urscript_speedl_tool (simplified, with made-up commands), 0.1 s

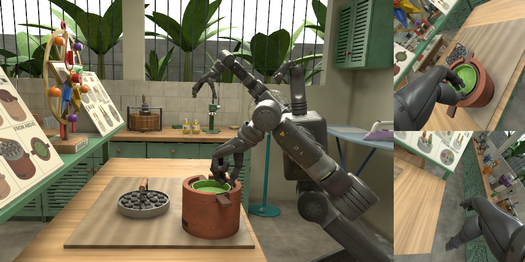R 43 87 1585, 0 100 0, -96 0 29, 96, tips 15 -12 123, 21 106 124, 4 106 125, -13 107 122, -28 104 102. L 93 279 812, 0 100 0, 89 0 -46, 7, tips 15 -36 124, 24 -58 126, 6 -58 125, -10 -41 64, -22 -39 59. Base. Camera 442, 0 17 99, 100 -3 0

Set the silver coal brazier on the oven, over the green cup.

right: speedl(in_tool([0.000, 0.000, 0.000, 0.00, 0.00, 0.00]), a=5)
right: rq_move(0)
right: set_thumb([0.000, 0.000, 0.000])
right: set_index([0.000, 0.000, 0.000])
right: set_middle([0.000, 0.000, 0.000])
right: set_ring([0.000, 0.000, 0.000])
right: set_little([0.000, 0.000, 0.000])
left: speedl(in_tool([0.001, -0.157, -0.076, 0.02, -0.01, -0.25]), a=5)
left: rq_move(178)
left: set_thumb([0.000, 0.053, 0.000])
left: set_index([0.000, -0.054, 0.000])
left: set_middle([0.000, -0.054, 0.000])
left: set_ring([0.000, 0.000, 0.000])
left: set_little([0.000, 0.000, 0.000])
set_base([0.000, 0.000, 0.00])
